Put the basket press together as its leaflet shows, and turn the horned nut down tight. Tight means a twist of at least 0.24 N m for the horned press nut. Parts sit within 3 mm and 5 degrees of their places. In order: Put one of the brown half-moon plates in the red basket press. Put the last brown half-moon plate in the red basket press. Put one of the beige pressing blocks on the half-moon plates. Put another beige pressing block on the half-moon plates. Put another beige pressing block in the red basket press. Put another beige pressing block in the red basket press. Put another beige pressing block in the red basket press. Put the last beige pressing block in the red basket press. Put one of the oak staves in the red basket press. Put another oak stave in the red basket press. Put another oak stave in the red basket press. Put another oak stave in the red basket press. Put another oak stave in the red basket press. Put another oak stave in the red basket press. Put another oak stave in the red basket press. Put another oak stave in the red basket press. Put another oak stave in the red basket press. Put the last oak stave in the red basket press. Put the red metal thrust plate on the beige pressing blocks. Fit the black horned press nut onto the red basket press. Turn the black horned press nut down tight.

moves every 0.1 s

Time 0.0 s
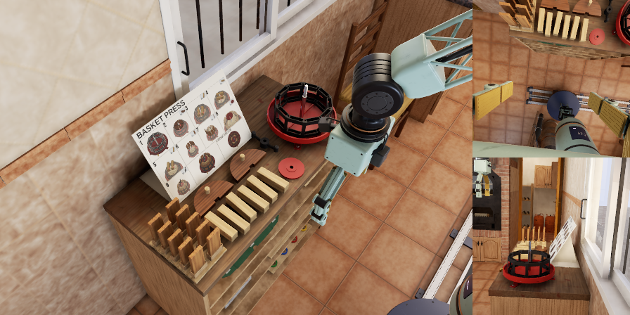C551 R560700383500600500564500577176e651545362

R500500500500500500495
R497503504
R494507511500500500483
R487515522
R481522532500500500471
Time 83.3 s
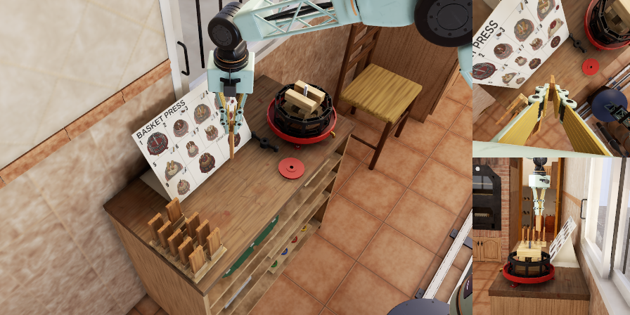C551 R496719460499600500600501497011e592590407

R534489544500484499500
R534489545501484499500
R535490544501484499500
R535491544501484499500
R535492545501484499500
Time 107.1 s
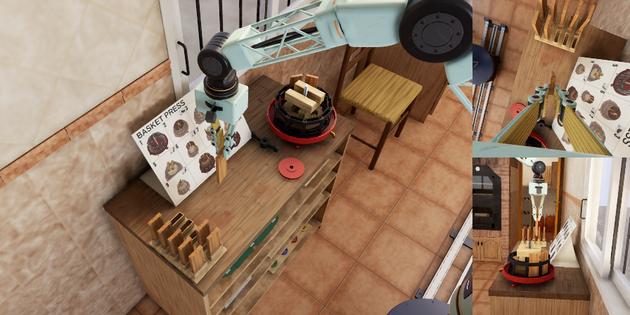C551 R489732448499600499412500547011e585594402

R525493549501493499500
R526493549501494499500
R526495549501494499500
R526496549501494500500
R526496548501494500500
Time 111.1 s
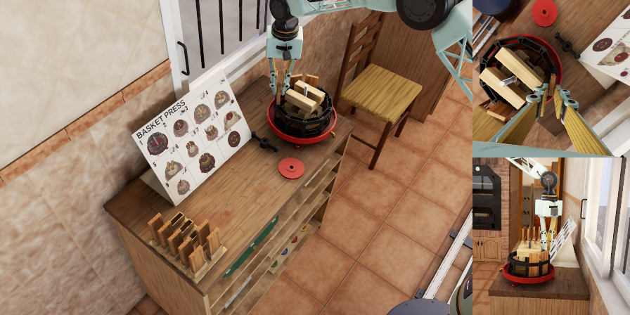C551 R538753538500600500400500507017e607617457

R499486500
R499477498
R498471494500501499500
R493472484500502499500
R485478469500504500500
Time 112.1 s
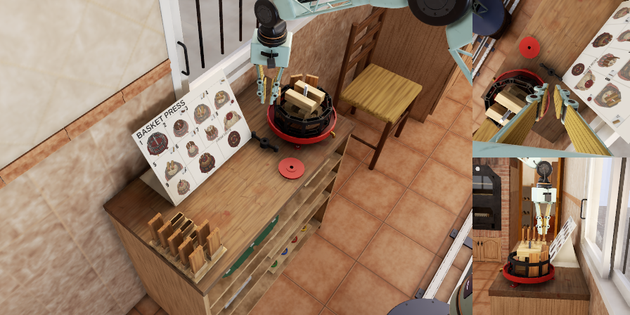C551 R524739507500600501402500520017e602601438

R477503450499506500500
R477504450499506500500
R477504449499506500500
R477503450499506500500
R477503450499506500500
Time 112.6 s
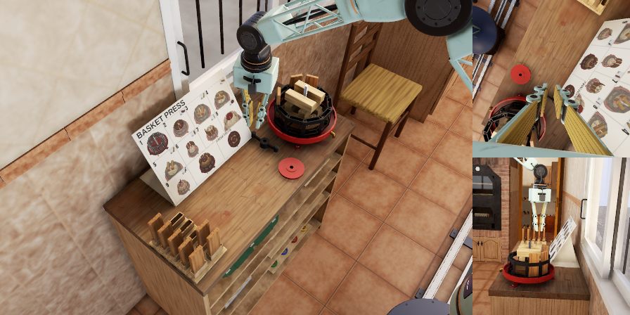C551 R511741481500600501405500532017e595596424

R478503450498506500500
R477504450498506501500
R477505450499506501500
R477504449499506500500
R477503449499506500500
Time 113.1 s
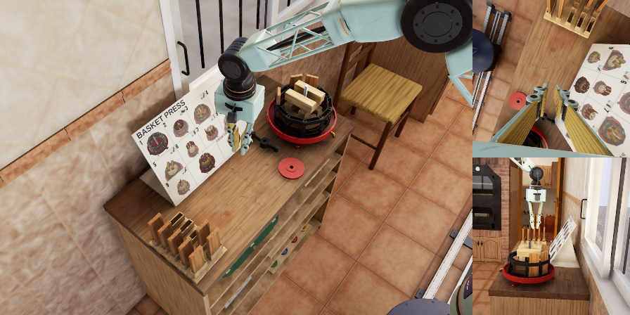C551 R499743454500600501409500542017e588595409

R477504450499506500500
R477503450499506501503
R477503449499506501500
R477504449498506501504
R477504450499506500500
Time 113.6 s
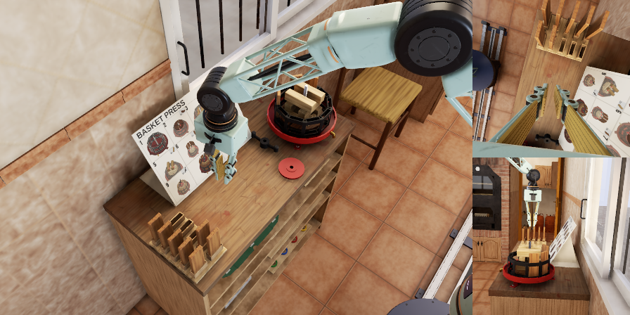C551 R487745428500600501415500552017e581596395

R477504451499506500505
R477505450499506501500
R478506450499506501503
R478508451499506501500
R481510459499505501500
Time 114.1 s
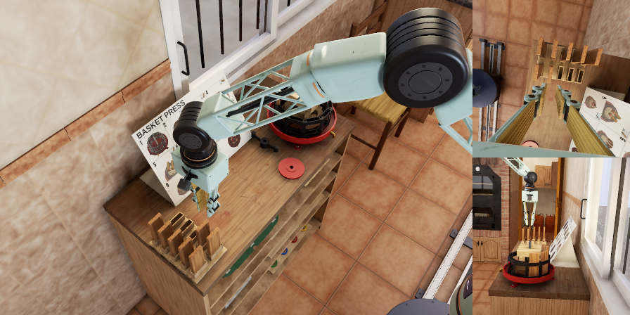C551 R475748402500600501421500562024e573600381

R487511472499503501500
R493509486498502501500
R497504495
R500501500
hold
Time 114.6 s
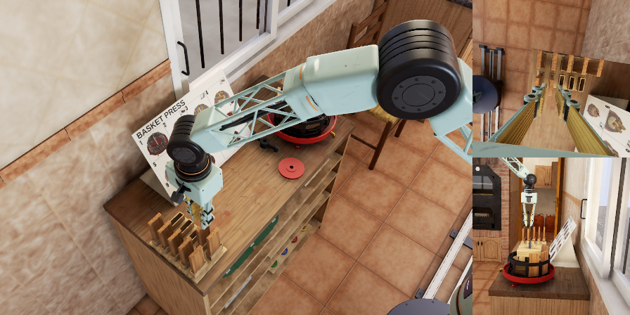C551 R472751397500600500423500564024e570603377

hold
R500504500500500500500
R500510500
R500518500
R500522500500499500500
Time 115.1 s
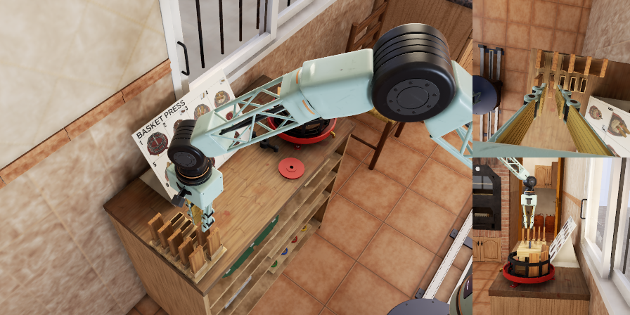C551 R472756397500600500423500563024e568605377

R500519500
R500513500
R501506500
hold
hold
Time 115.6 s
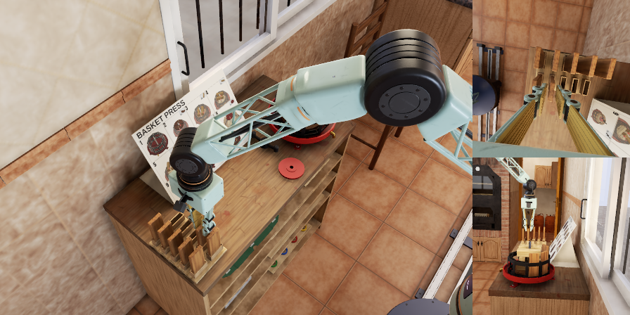C551 R472761397500600500422500563024e566607378

R500499500500500500476
hold
hold
hold
hold
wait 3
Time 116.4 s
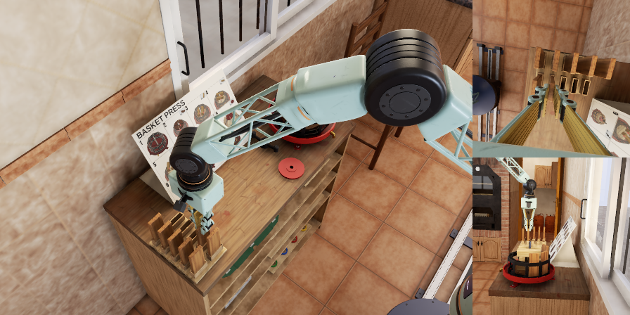C551 R472761397500600500422500563011e566607378

hold
hold
R500499500
R500491500
R500481500
R500466501
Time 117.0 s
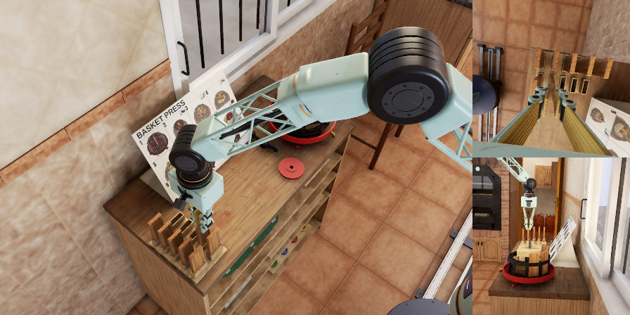C551 R473758397500600500422500563011e568606377

R501455503
R506450511
R510453521
R515464534
R519472543
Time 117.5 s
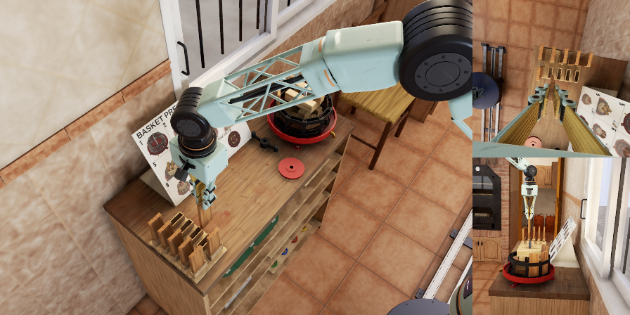C551 R476735405499600500422499563011e578594380

R522481547
R523485549
R523489550501501499500
R523489550
R523488550
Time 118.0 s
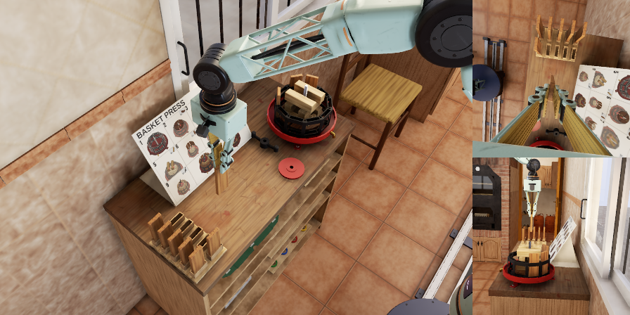C551 R488727430499600499423500564011e587588393

R523488550
R522489550
R522488549
R523488549
R523488549
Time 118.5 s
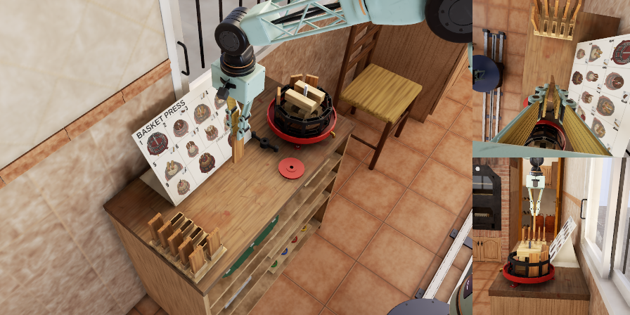C551 R500720456500600499423500563011e595586406

R522488550
R522488550
R523489549
R523488549501501500500
R523488549
